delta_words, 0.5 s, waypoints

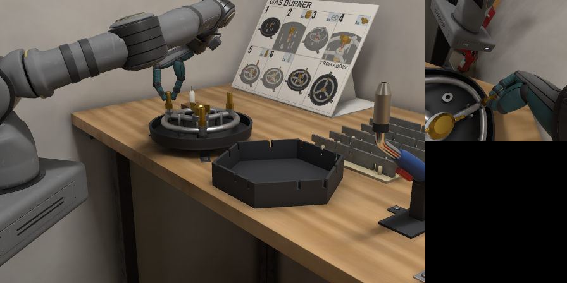R -107 306 1207, -5 100 -6, -100 -5 -7, 4, tips 13 29 104, 18 48 105, 3 43 105. Base. Camera 1255, -1 33 94, 100 2 0

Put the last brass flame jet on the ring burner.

R down 3 cw 5 close 4t503514495i499488495m500498498 B500500500
